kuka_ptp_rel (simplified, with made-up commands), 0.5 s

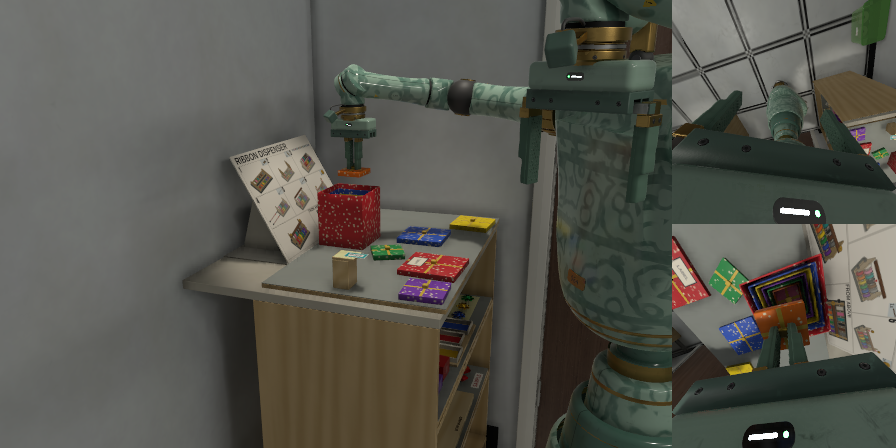R joints 103 72 -86 71 131 -122 -11, 478 -562 222, 0 0 -100, 80 -60 0, 12. L joints 143 72 -104 110 -126 146 -168, 379 379 368, 1 0 -100, 50 -86 0, 110. Torso joints 316. Base. Camera 700 948 502, -11 -95 -28, -99 12 -3

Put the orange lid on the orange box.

R: PTP_REL {A1 -3.41, A2 -1.73, A3 0.79, A4 -3.04, A5 -2.95, A6 4.23, A7 -7.02}
R: GRIP(0.0)
